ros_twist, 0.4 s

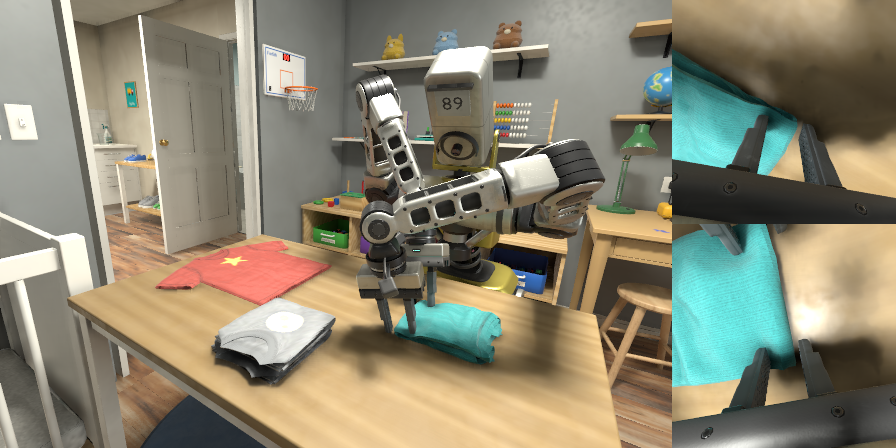R 306 27 799, 25 22 -94, 7 -98 -21, 31. L 425 37 799, -21 16 -96, 26 -94 -21, 34. Base. Camera 948 275 1143, -77 -58 -26, -61 80 2

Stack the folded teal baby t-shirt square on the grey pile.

right_twist: {linear: {x: -0.001, y: 0.012, z: 0.001}, angular: {x: 0.01, y: 0.00, z: 0.00}}
right_gripper: {position: 0.029}
left_twist: {linear: {x: -0.003, y: 0.012, z: 0.001}, angular: {x: 0.00, y: 0.00, z: 0.00}}
left_gripper: {position: 0.030}
cmd_vel: {linear: {x: 0.000, y: 0.000}, angular: {z: 0.000}}
